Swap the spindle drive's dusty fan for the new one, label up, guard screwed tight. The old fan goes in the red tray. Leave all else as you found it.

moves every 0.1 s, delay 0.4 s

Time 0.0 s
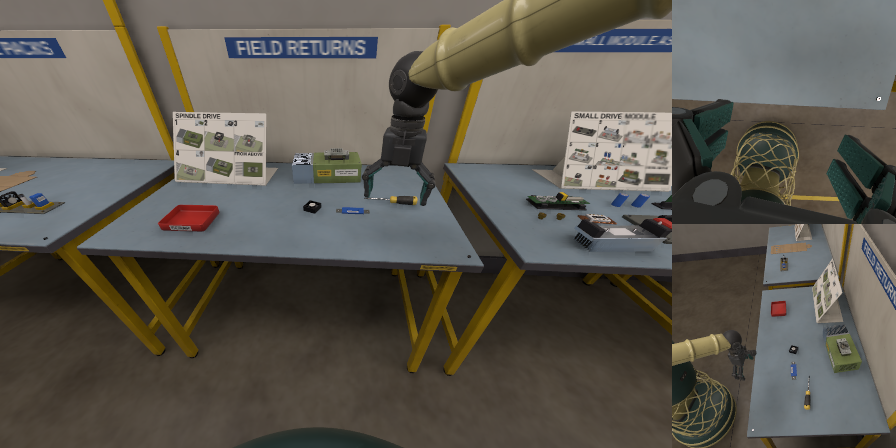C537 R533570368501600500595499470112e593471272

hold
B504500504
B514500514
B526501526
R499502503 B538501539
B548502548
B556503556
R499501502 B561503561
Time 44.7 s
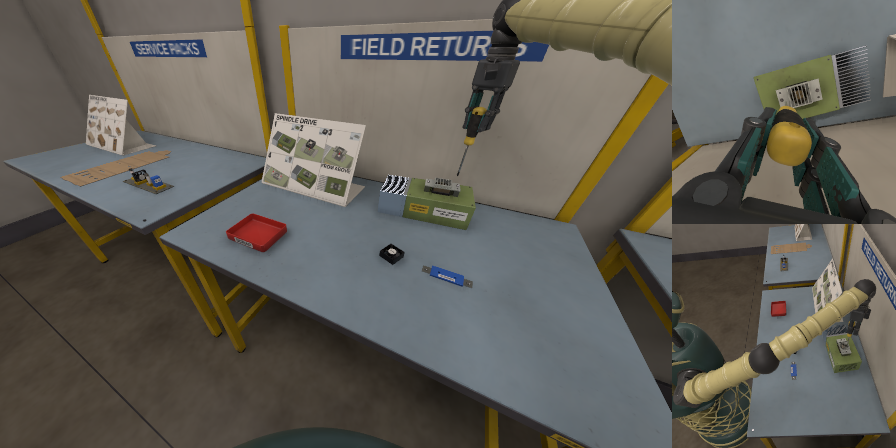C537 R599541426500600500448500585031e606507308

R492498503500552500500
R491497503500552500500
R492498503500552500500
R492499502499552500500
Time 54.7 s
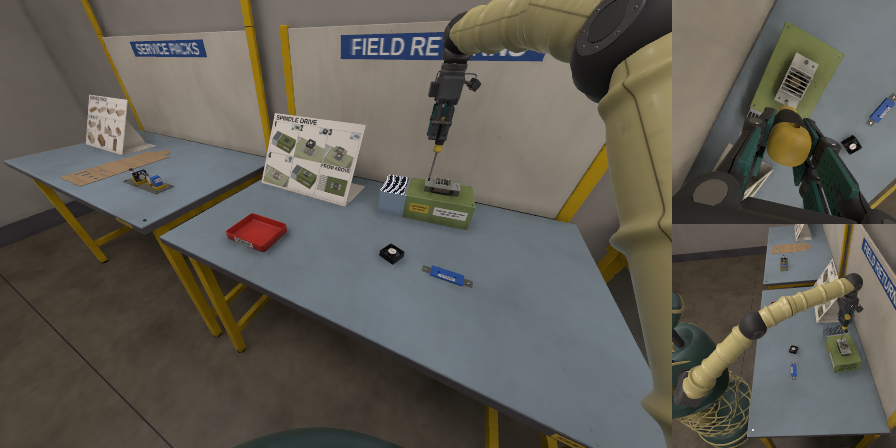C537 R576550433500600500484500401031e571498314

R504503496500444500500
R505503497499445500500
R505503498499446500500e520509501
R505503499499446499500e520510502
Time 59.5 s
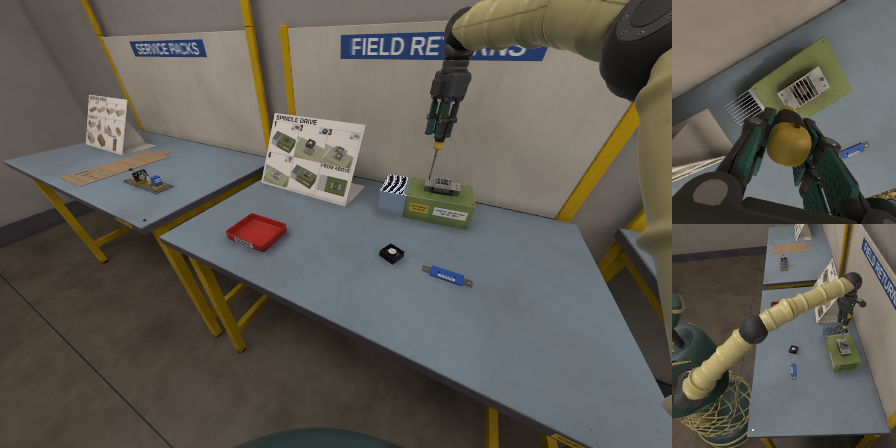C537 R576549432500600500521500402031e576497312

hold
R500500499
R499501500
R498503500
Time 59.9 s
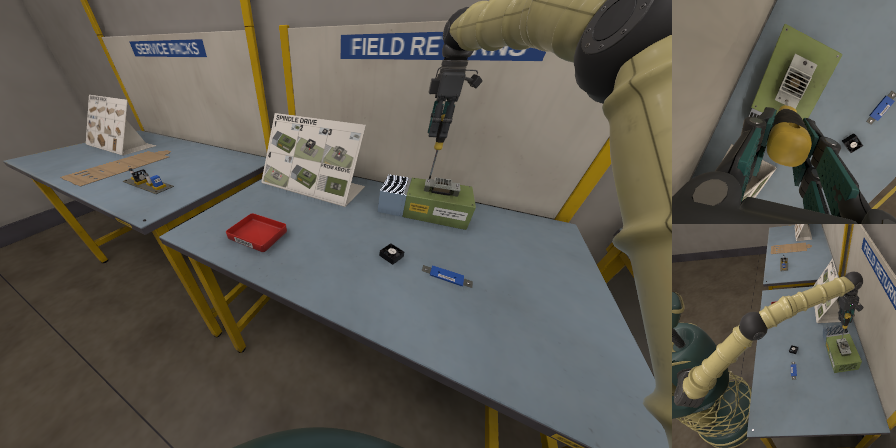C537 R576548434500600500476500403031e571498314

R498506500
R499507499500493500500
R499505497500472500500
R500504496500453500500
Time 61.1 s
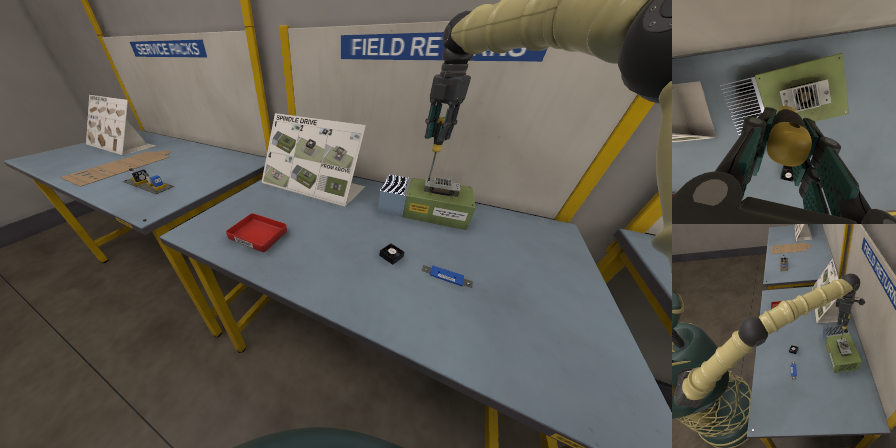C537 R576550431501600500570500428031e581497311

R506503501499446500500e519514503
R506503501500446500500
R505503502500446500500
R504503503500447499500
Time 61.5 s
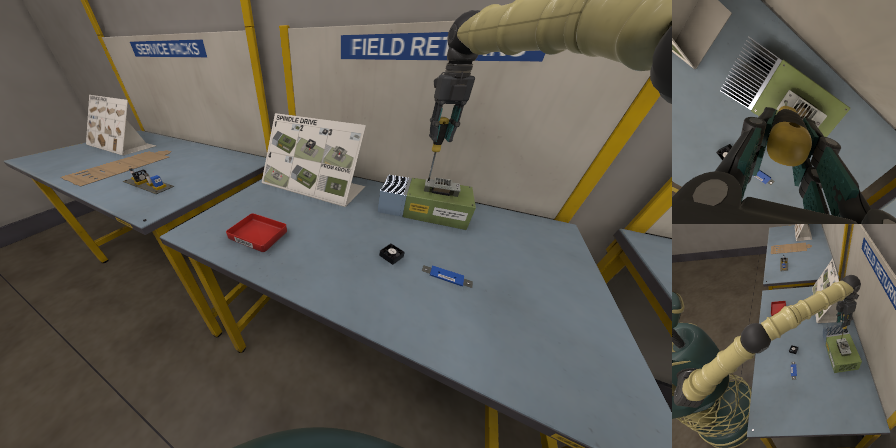C537 R578550430500600501600500502031e588499310

R504503504500447499500
R503503504500447500500e509514507
R502503504500448500500e509515507
R501504504500448500500
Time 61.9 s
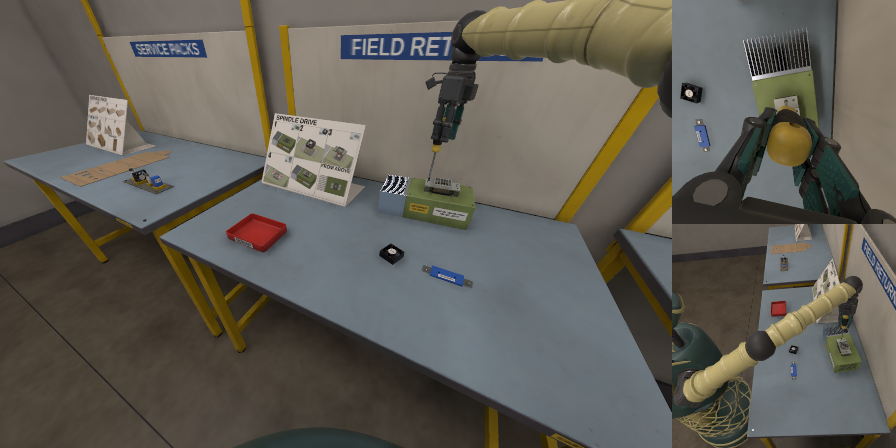C537 R580550430500600500567500574031e595504311

R500504504500448500500
R499504504500449500500
R498504504500449500500
R497504504500448499500e501512508
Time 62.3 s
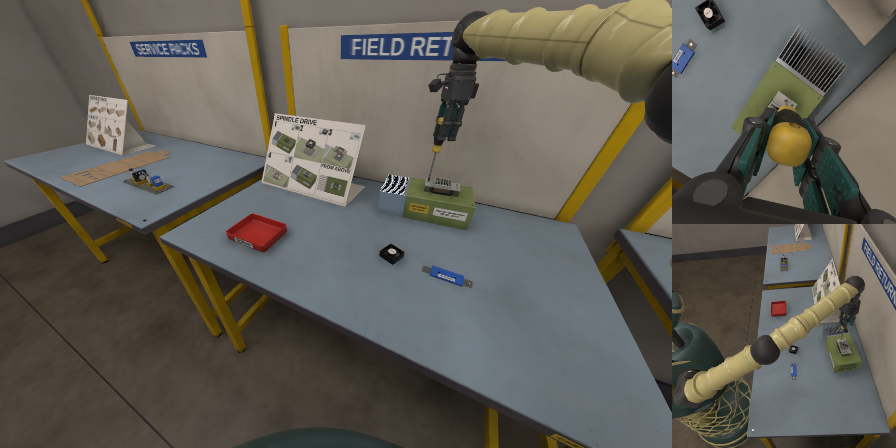C537 R581550432500600500495500600031e598509314

R497504503500447499500e502512507
R497503502499450500500e501510505
R499500501499470500500
R500496500499495499500
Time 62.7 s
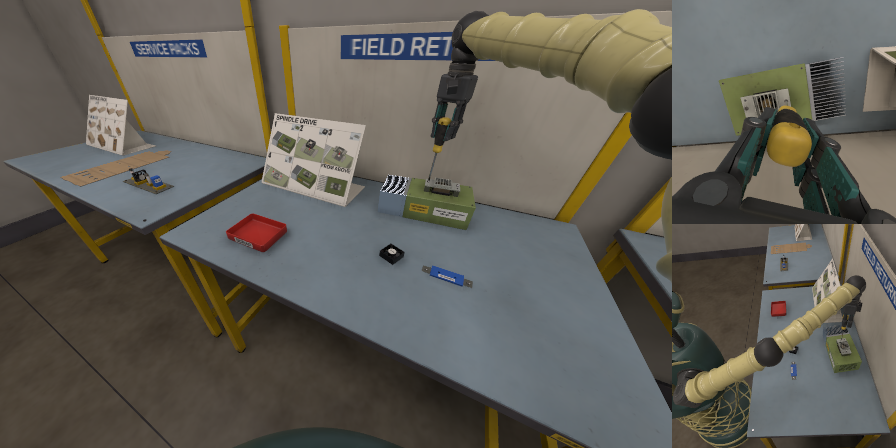C537 R581550434499600501427499568031e599513316

R502494498499522499500
R504494496500542499500
R503497496500549499500e501492495
R503499496500550500500
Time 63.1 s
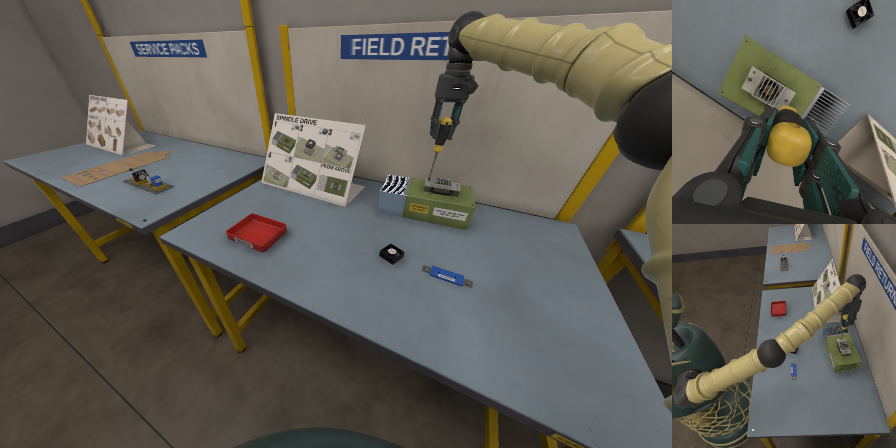C537 R579550435499600500401499510031e599516318

R502500497500551500500
R501498495500551500500
R500498495499551500500
R500499495500551500500e499491494
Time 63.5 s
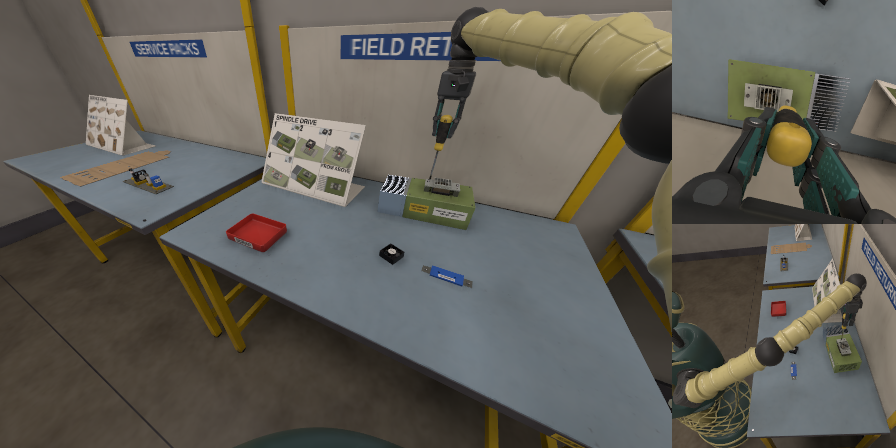C537 R580548434500600500418500558031e598513317

R499499496500551500500
R498499495500551500500
R495499496500551500500
R495499496500551500500
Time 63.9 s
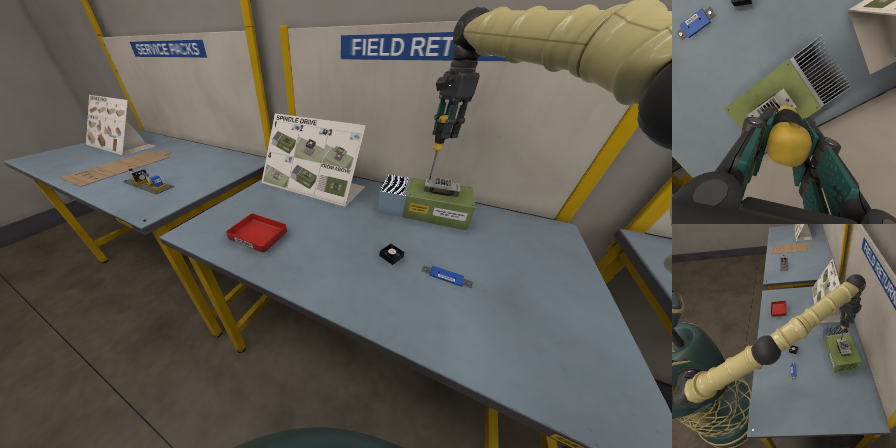C537 R581548432500600500482500598031e597509314

R496499497499552500500e492492495
R495499498499553500500
R494500500500553500500
R493499500500553500500
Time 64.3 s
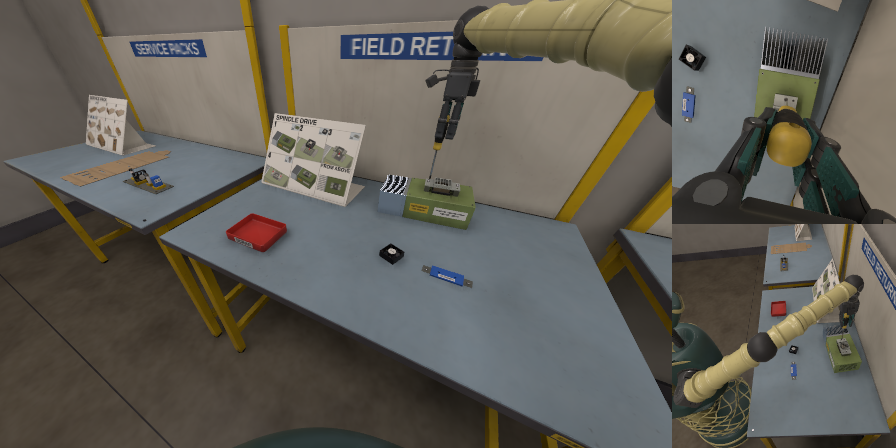C537 R580548430500600500556500583031e595504311

R494498501500553500500
R495500503500553500500e485496502
R495500504500554500500e485497503
R496499504500555500500e482498503
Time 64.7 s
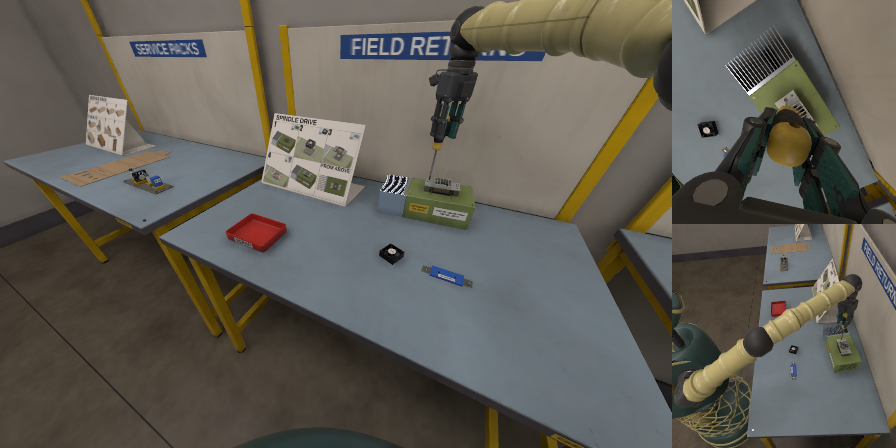C537 R578549429500600500598500518031e590500310

R497499504500556500500e481499504
R498500505500556500500e482500505
R500500506500556500500e483501506
R500500505500554500500e484502507
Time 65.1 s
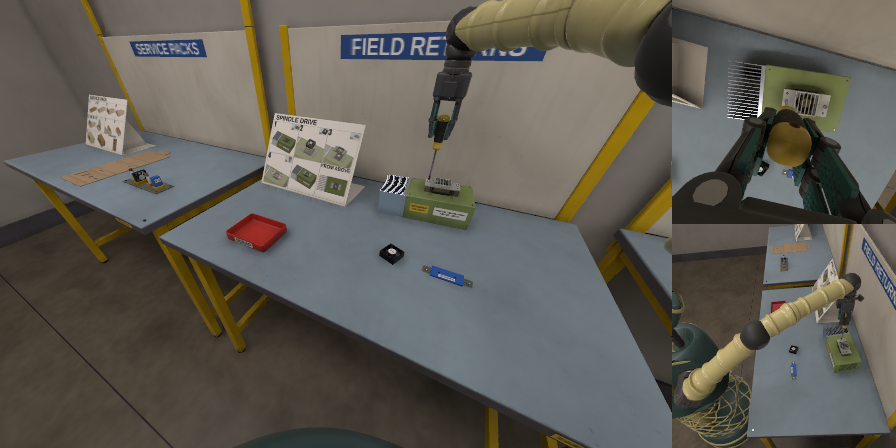C537 R576549430500600500581500441031e583498310

R500499503500536500500e489502504
R500499501500514499500
R500499500500503500500
hold
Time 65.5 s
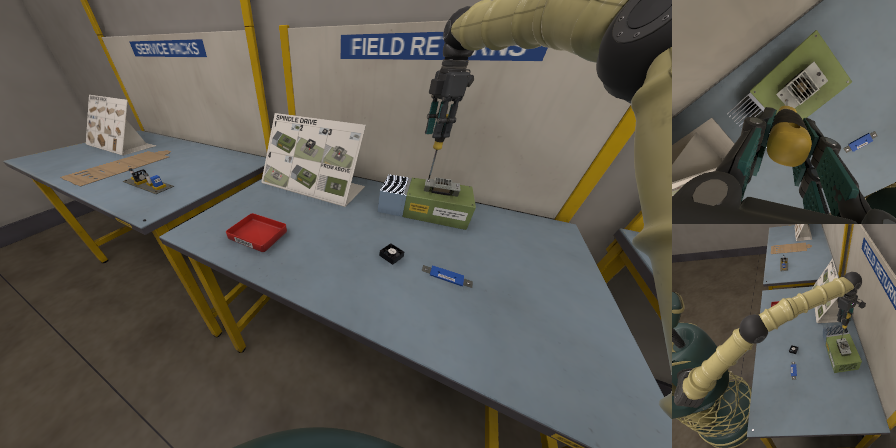C537 R576548433500600500509500400031e575498312

R500500500500500500500
R500504499
R500509499500498500500
R500508497500481500500
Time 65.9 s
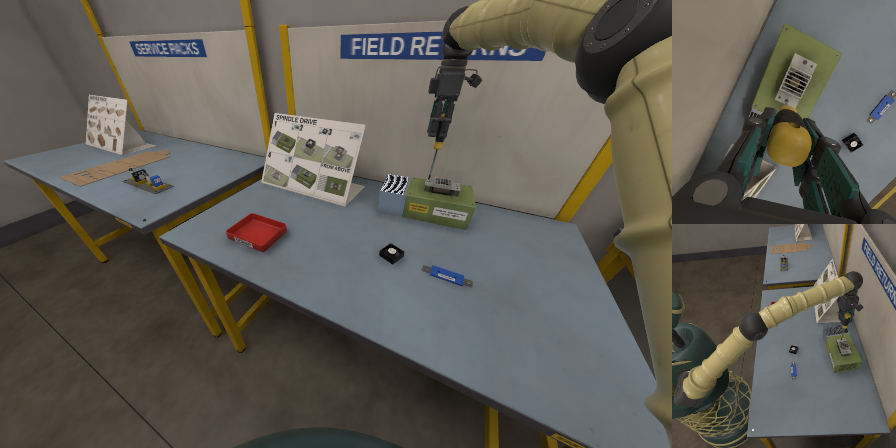C537 R576548434500600500476500403031e572498314

R500504496500459500500
R500504495500447500500e520499496
R502504495499444500500
R503503496499444500500
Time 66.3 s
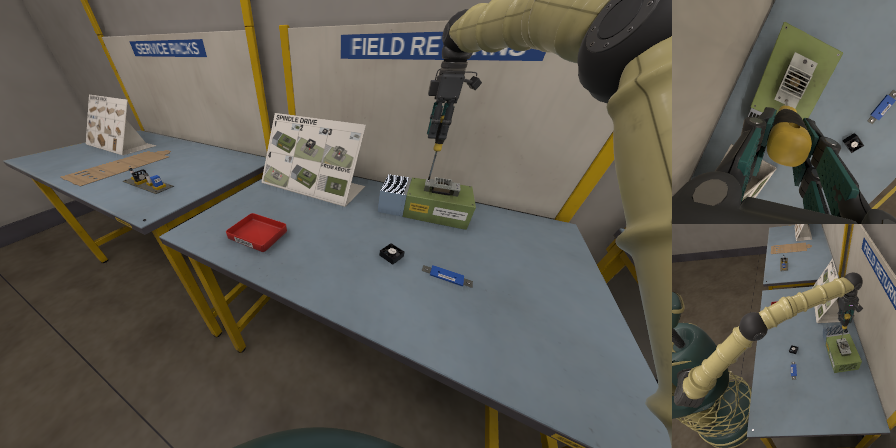C537 R576550433500600500477500403031e572498313

R503503496499444500500
R504503496500444500500
R505503497500445500500e523507499
R506503498499446500500
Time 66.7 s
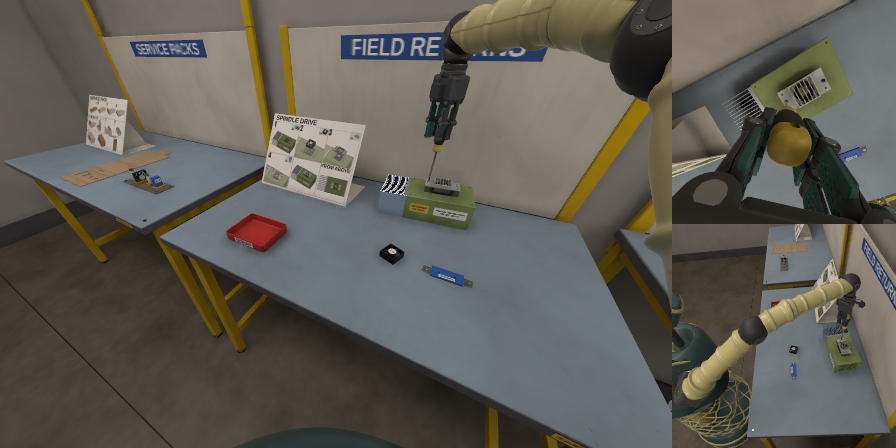C537 R576550431500600501546500411031e579497311

R506503499499446500500
R506503500499446500500
R505503501500446499500
R505503502500446499500e514512504
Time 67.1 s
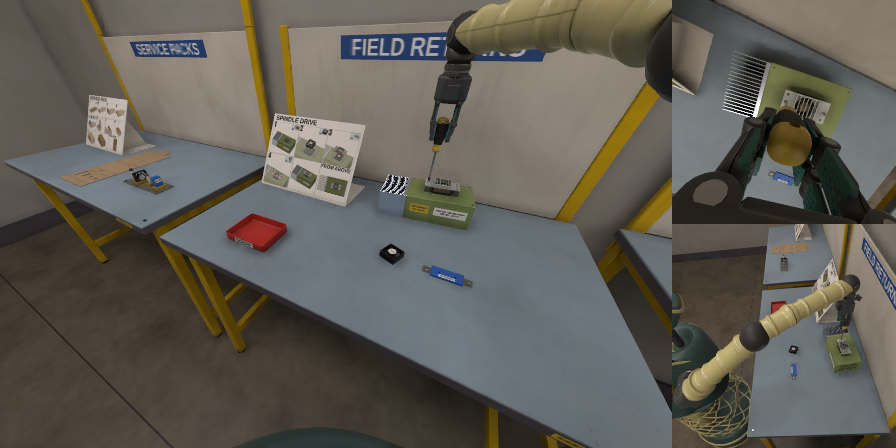C537 R577550430501600501597500474031e587498310

R505503502500446500500e514515506
R505504503500446500500e511513506
R503504504500447500500e508513507
R502503504500448499500e506513508
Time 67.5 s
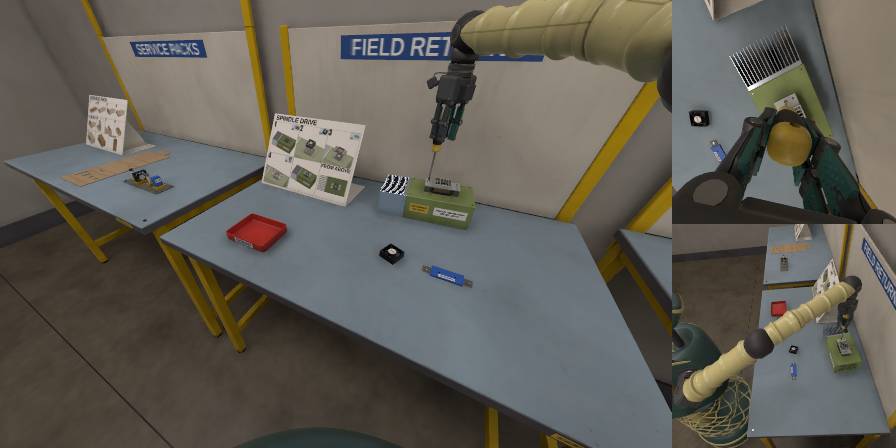C537 R579550430500600501585500552031e593502310

R501503504500448499500e505512507
R501504504499448500500e503513508
R500504504499449500500e502512508
R499504504499449500500e501512506
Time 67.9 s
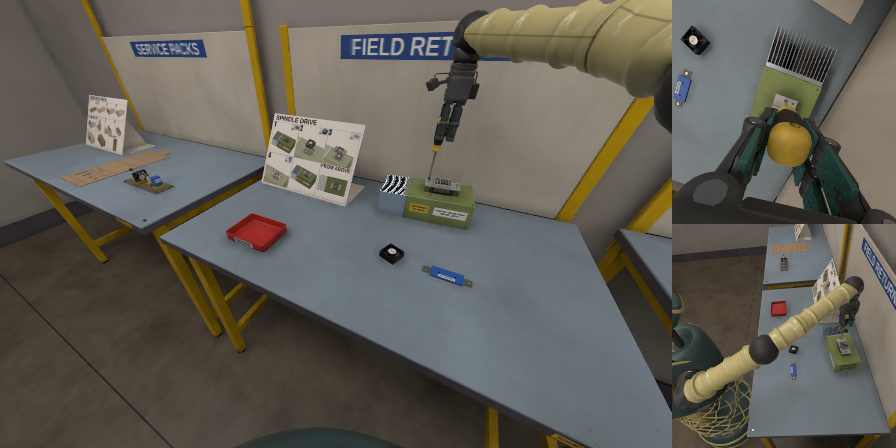C537 R581550431499600501522499598031e598507312

R498504503499448500500e501512507
R498504503499448499500e500512506
R497504502499448499500
R498502501499461500500
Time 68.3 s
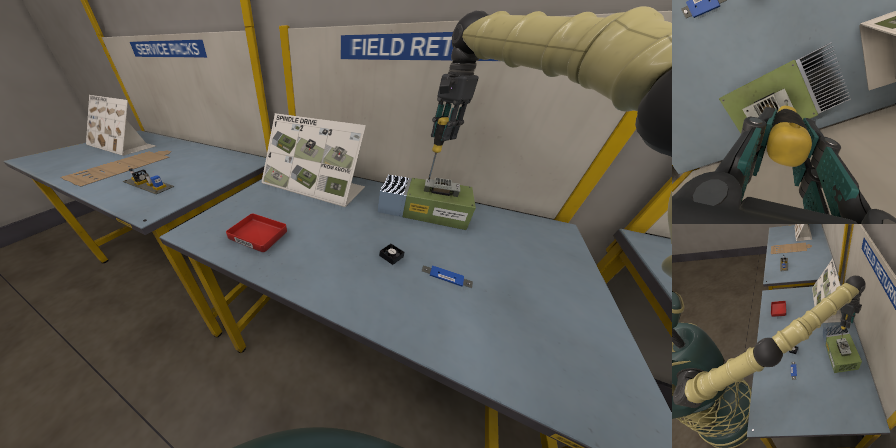C537 R581550433500600501448499585031e599512315

R500497500
R502495499499509500500
R503494498499533499500
R503496497500547499500e500493496
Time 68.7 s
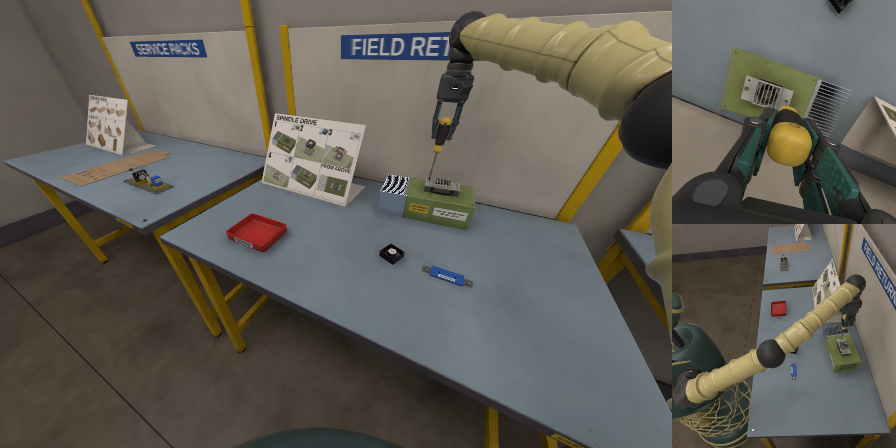C537 R579550434500600501403500524031e600516318

R503498497500551499500
R504500496500551500500
R501499495500550500500
R500498495500550500500
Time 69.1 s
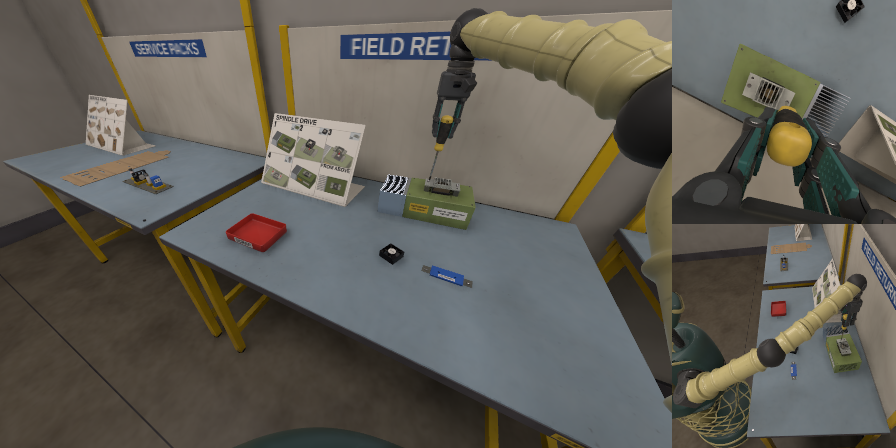C537 R580549434499600500405500532031e598515318

R499499495499551500500e498492495
R499499496499551500500e498493495
R498499496500551500500e497490494
R497499495500551500500
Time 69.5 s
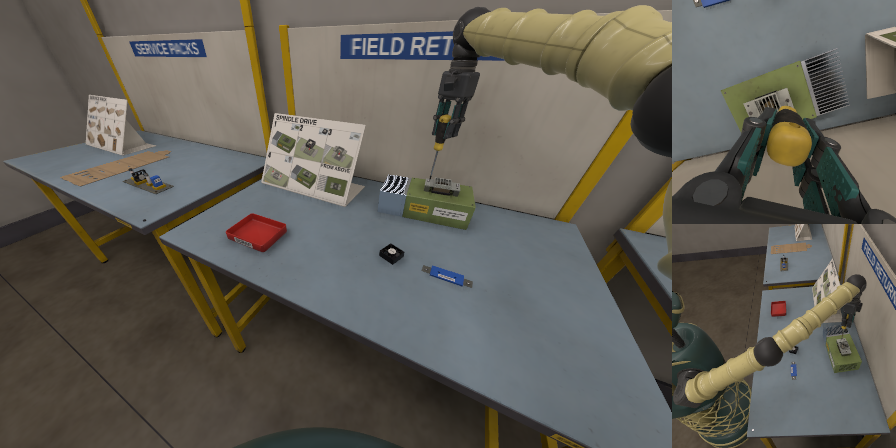C537 R581548433500600500455500589031e598511315

R496499496500551500500
R495499497500552500500
R495499498499553500500
R495499499499553500500e488492498
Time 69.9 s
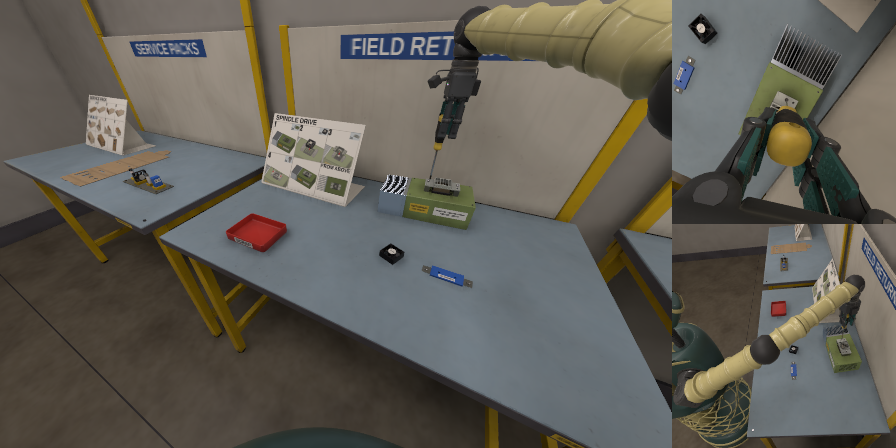C537 R581548431500600500530500596031e597507312

R494499500500553500500e489493499
R495499501500553500500
R495499501500553500500
R495500503500554500500
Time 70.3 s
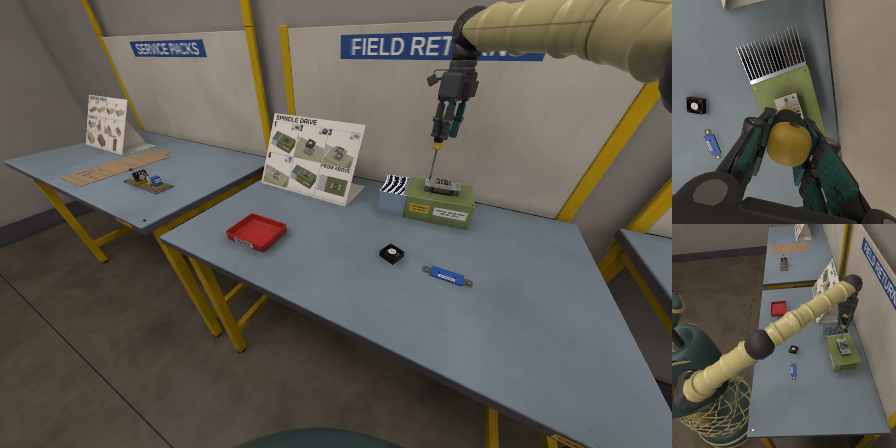C537 R579548429500600500589500546031e592501310

R496500504500555500500
R496499504500555500500e483498505
R497499504500555500500e485500505
R499500505500556500500e485501506
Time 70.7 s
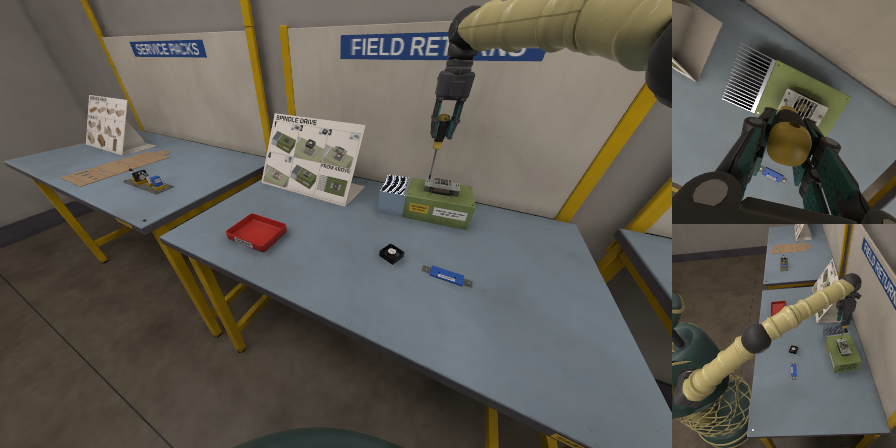C537 R577548430500600500595500468031e586498310

R500500505500556500500
R500500504499547500500
R500499502500525500500
R500499501500507499500
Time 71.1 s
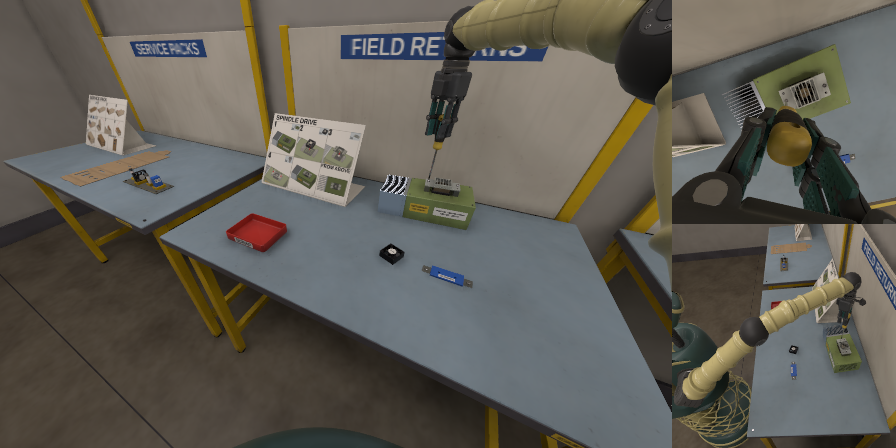C537 R576548431500600500540500408031e579497311

hold
R499500500500500500500
hold
R501501499
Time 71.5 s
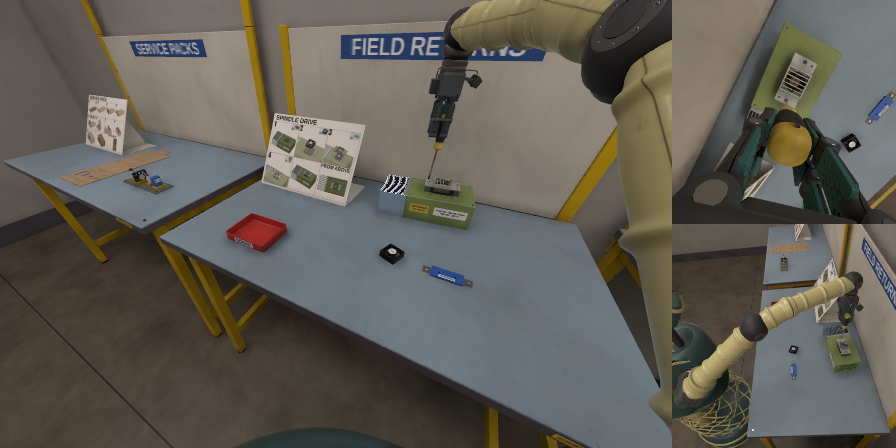C537 R576549433500600500477500403031e573498313

R500506499
R500509499500491500500
R500506498500470500500
R500504496500452500500
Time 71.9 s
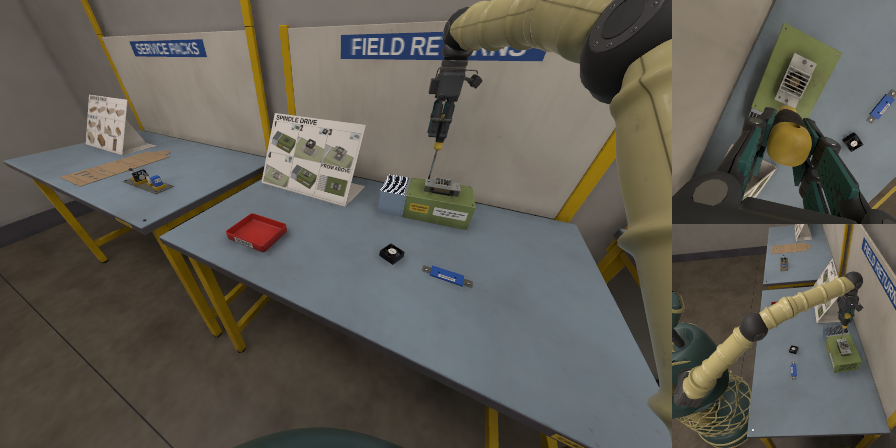C537 R576548433500600500476500403031e573498313

R501504496500445500500e520501495
R502504496500444500500e522502496
R503503496500443501500e522503497
R504503496500443501500e521504499
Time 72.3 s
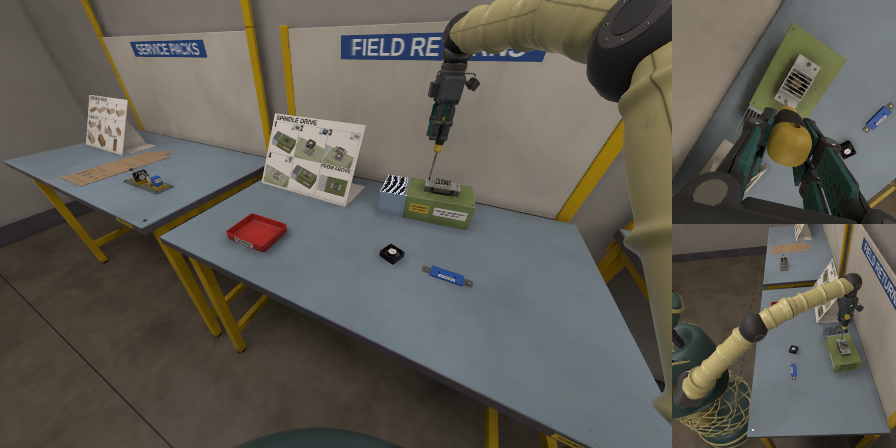C537 R576550433500600500496500400031e575498313

R504503497499445500500e520507499
R504503498499446500500
R505503499499446500500
R506503499499446500500
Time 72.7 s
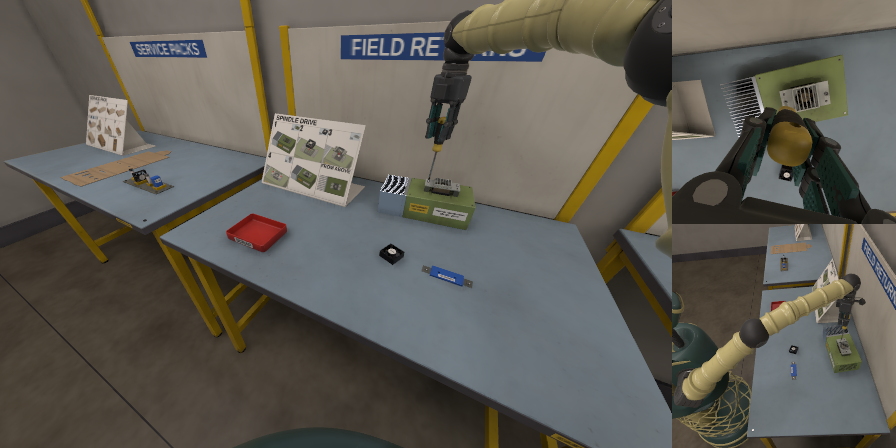C537 R576550431501600501571500430031e583498311

R506503500499446500500
R505503501499446500500e514514504
R505503502500446499500e514514505
R504504502500447499500
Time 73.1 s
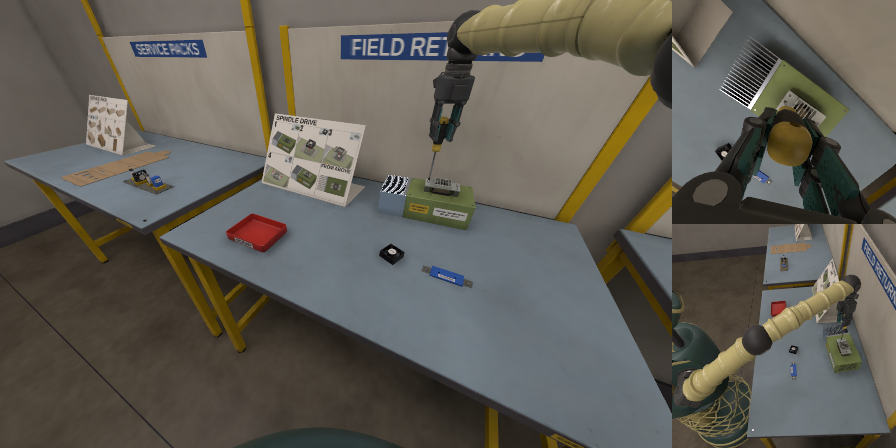C537 R578550430500600501600500504031e590500310

R504504503500447500500
R503504504499447500500
R502504504499448499500
R501504504500449499500e505513508
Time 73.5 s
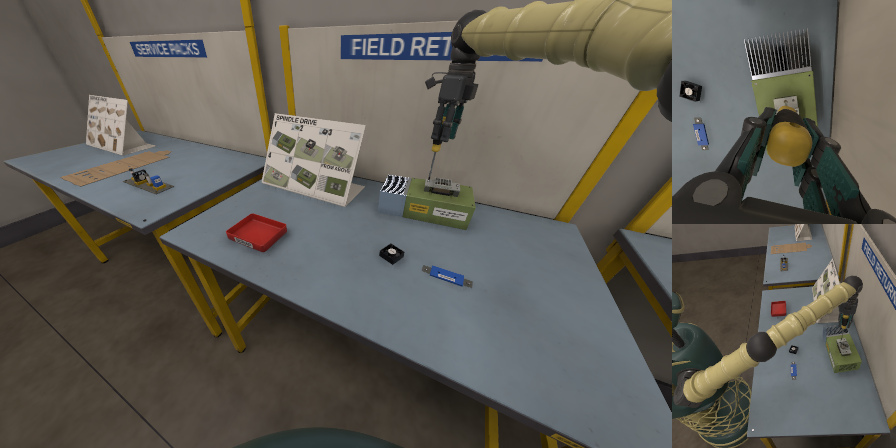C537 R580550430500600501566499575031e596504311

R500504504500448499500e505515508
R500504504499448500500e502513508
R499504504499449500500e501512507
R498504503499449499500e501512506
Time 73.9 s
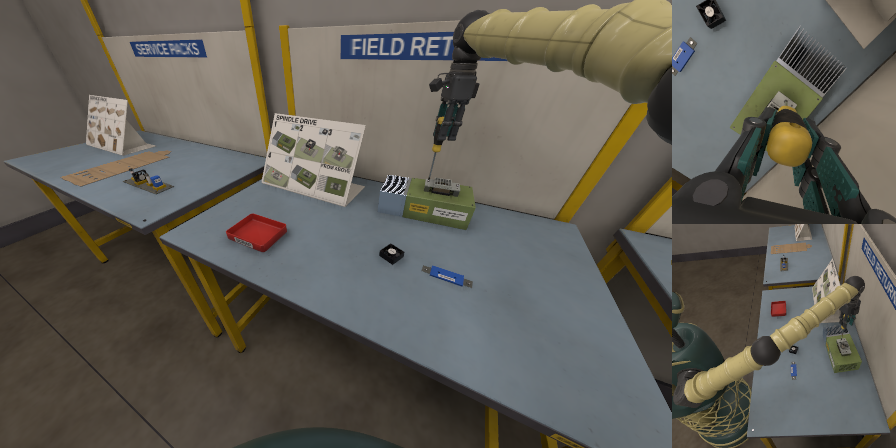C537 R581550432499600501493499600031e599509313

R498504502499448499500
R498503501499452500500
R499500501499472500500
R501496500499496499500
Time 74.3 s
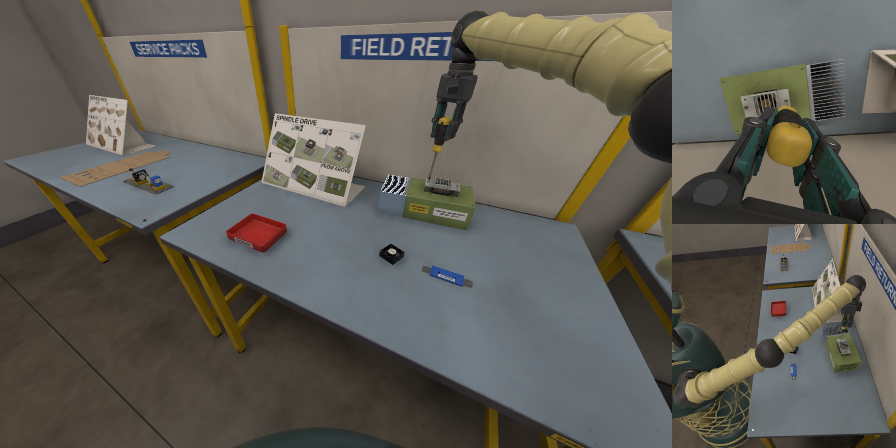C537 R580550434500600501425499567031e600514316

R503494498499521499500
R503494497499541499500
R502497497500550499500e489481492
R501499497500553499500e481472489
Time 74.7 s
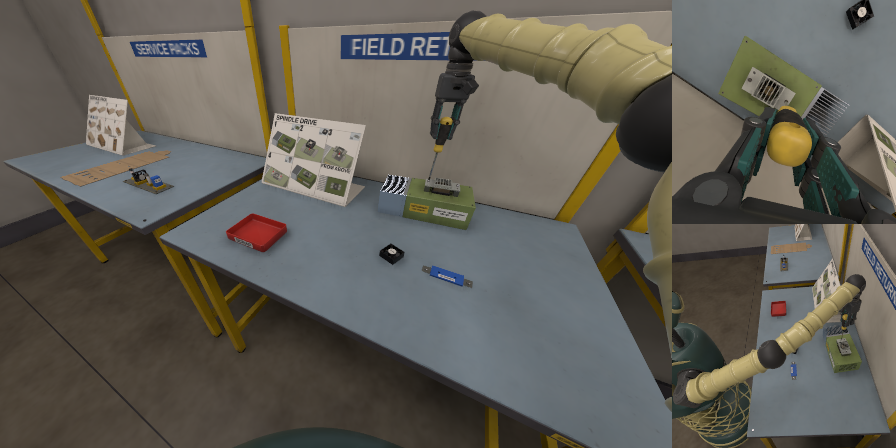C537 R579550435499600501401499510031e600517318

R502498495500553499500
R502497495500552500500
R501500496500552500500
R499500496500552500500
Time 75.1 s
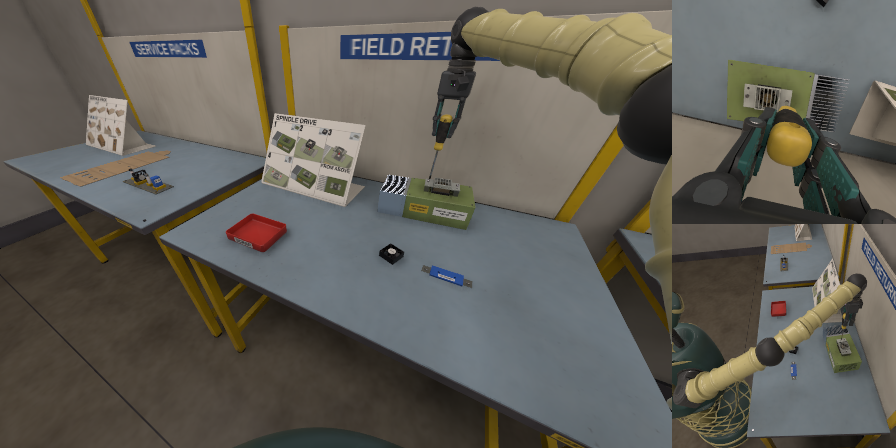C537 R580548434500600500418500558031e597512316

R497498495500552500500
R497498495500552500500
R497500496499553500500
R496499498499554500500
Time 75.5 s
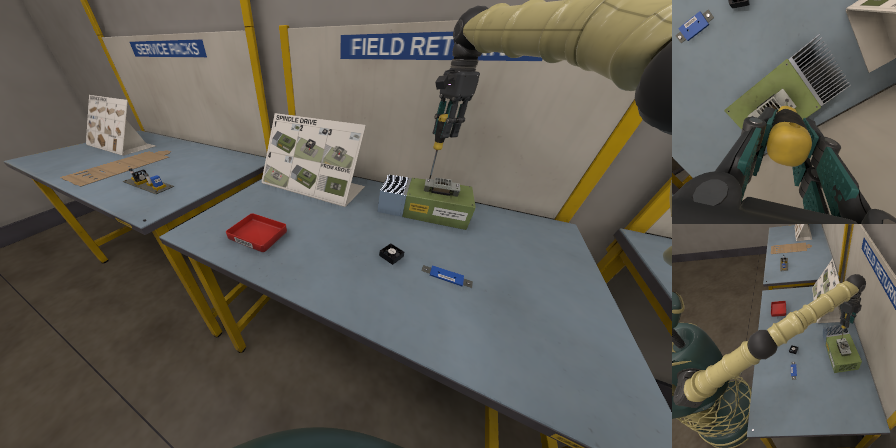C537 R581548432500600500485500599031e592504313

R495499498500554500500
R494499499500554500500
R494499499500554500500
R494500501500554500500
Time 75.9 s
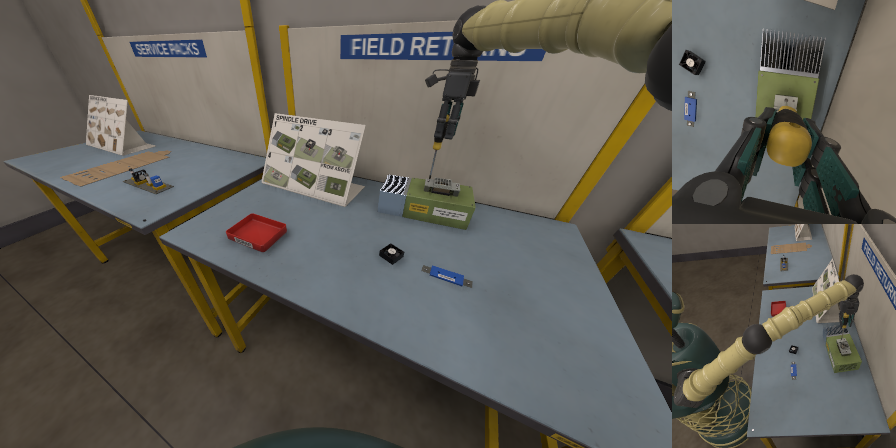C537 R580548430500600500560500580031e587499310

R496499501500538500500
R499499500500516500500
hold
hold
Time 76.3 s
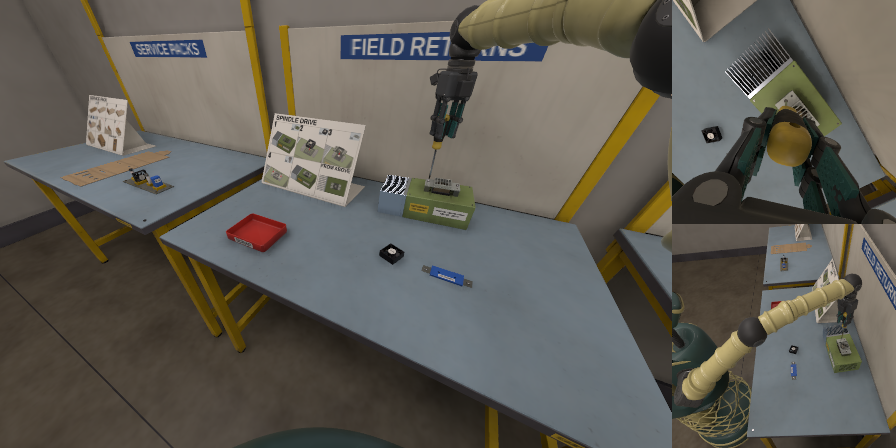C537 R578548430500600500599500510031e579495309

R499504500
R499509499500496500500
R502508499500478500500
R504503499500458500500e519505500
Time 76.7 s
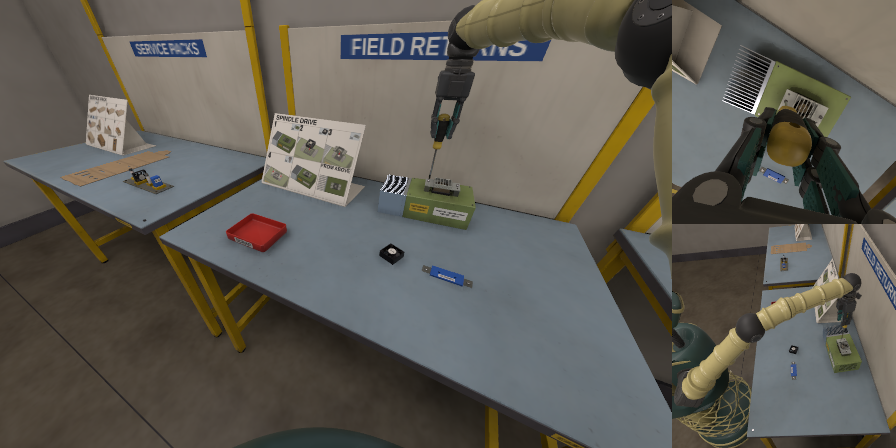C537 R578548430500600500597500476031e576494309

R505503500499448500500e522508501
R506503501499446500500e520510502
R505503501500446500500
R504503502500446500500
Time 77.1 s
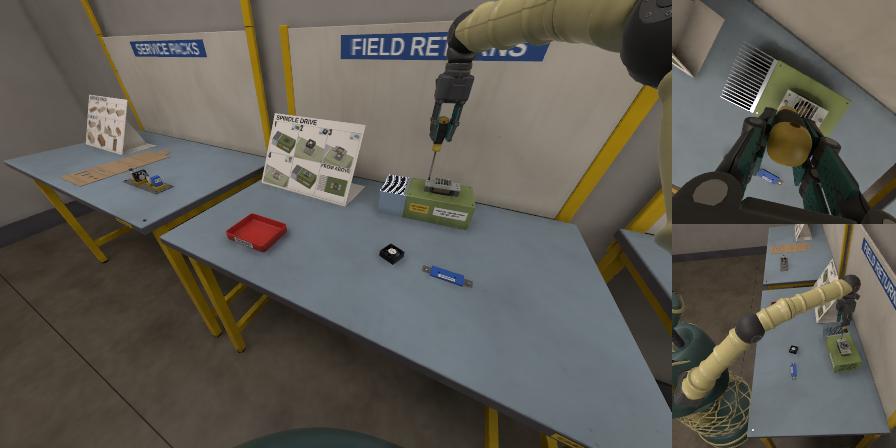C537 R578550430500600501599500490031e578494309

R504503503500446500500
R503503504500446500500
R503503504500446500500
R502503504500446500500
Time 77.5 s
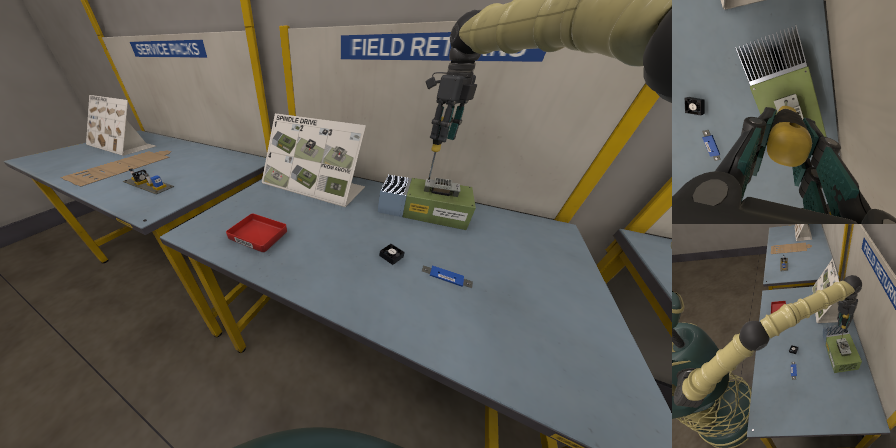C537 R580550430500600500577499563031e586498309

R500503504500446500500e510514508
R499503504500446499500e509515508
R499504504500446500500e507513507
R499504503499449500500e505512507
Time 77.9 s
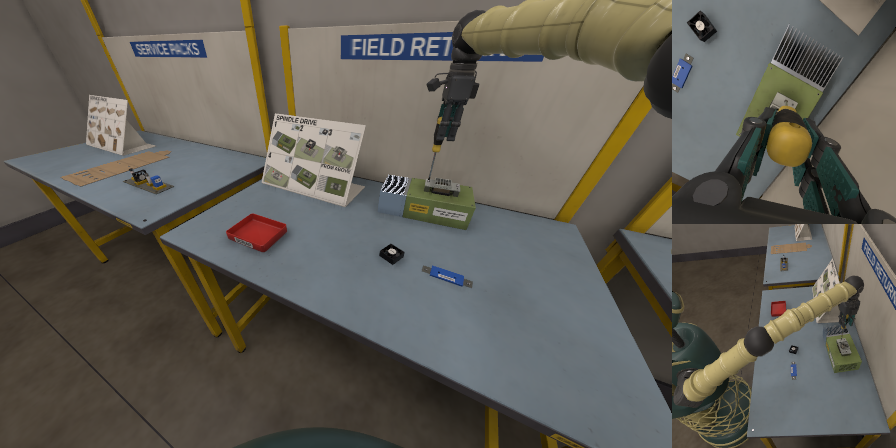C537 R581550431500600501508499600031e591502311

R499504502499468500500
R500504500499488500500
hold
hold
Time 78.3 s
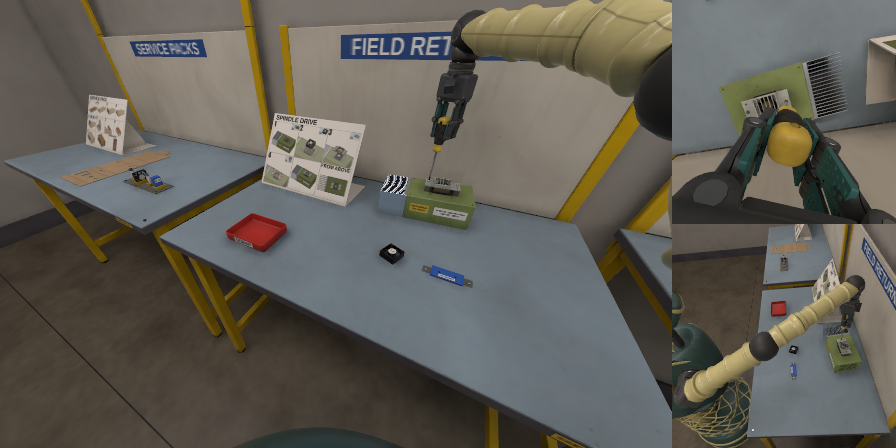C537 R581550433500600501433499574031e594507314

R500497500
R500489499499502499500
R503480491499513499500
R506477483500526499500
